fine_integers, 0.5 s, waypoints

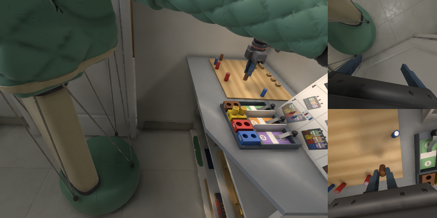R 608 -554 890, 0 0 -100, -74 -67 0, 19. L 14 352 656, 0 0 -100, 0 100 0, 110. Base. Camera -295 -707 1306, 61 44 -65, 63 -77 7
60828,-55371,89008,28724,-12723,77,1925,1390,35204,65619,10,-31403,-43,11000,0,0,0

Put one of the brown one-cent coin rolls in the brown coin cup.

48983,-57832,89874,28714,-12710,53,7,1342,35172,65635,15,-31400,-10,11000,2,1,3
